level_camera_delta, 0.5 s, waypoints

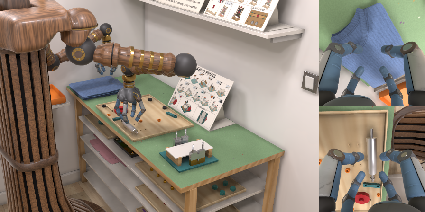R -151 950 2009, 0 100 -1, -96 0 28, 62, tips 0 -41 179, 41 0 179, 0 41 179, -40 0 179. L -340 895 2621, 0 100 0, 63 0 -78, 70, tips 0 45 179, 45 0 179, 0 -45 179, -45 0 179. Base. Camera 1030, 0 40 92, 100 -1 0

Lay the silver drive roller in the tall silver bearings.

R499555502501497501499t500501500i500500500m500500500r500500500 L500500500500500500499t500500500i500500500m500500500r500500500 B500500500
